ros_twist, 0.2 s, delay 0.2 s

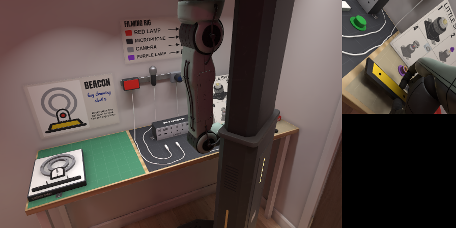R 3 -427 834, -14 -28 -95, 85 -53 3, 14, tips 23 33 129, 23 79 131, 8 54 76, -13 51 67. Base. Camera -313 674 1493, 55 -70 -45, -80 -60 -3

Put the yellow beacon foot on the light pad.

twist: {linear: {x: 0.201, y: 0.098, z: 0.056}, angular: {x: 0.02, y: -0.05, z: 0.67}}
gripper: {position: 0.000}
thumb: {thumb_x: 0.000, thumb_y: 0.000, thumb_z: 0.000}
index: {index_x: 0.000, index_y: 0.000, index_z: 0.000}
middle: {middle_x: 0.000, middle_y: 0.000, middle_z: 0.000}
ring: {ring_x: 0.000, ring_y: 0.000, ring_z: 0.000}
cmd_vel: {linear: {x: 0.000, y: 0.000}, angular: {z: 0.00}}
